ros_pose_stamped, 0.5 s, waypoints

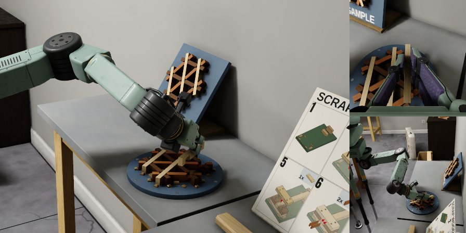R 695 -430 90, 78 24 -58, 29 -96 0, 11. Base. Camera -141 -1169 609, 67 64 -38, 71 -71 4
pose: {position: {x: 0.6950, y: -0.4299, z: 0.0902}, orientation: {x: -0.880, y: -0.128, z: -0.452, w: 0.068}}
gripper: {position: 0.0107}
base: {forward: 0.0000, left: 0.0000, turn_left: 0.000}

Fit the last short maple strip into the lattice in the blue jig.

pose: {position: {x: 0.6935, y: -0.4484, z: 0.0754}, orientation: {x: -0.877, y: -0.137, z: -0.455, w: 0.065}}
gripper: {position: 0.0000}
